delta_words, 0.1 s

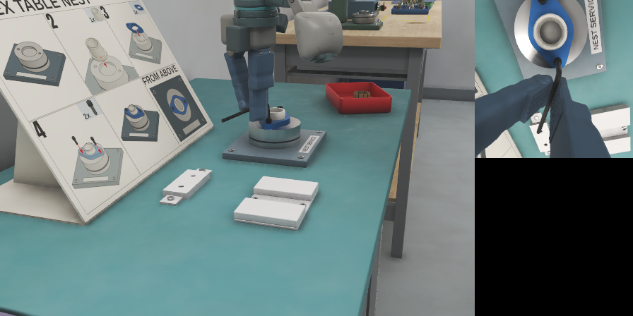R 25 218 792, 0 100 0, 63 0 -78, 4. Camera 297, -1 35 94, 100 2 0

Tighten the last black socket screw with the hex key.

R right 1 down 1 tipaway 0 close 4
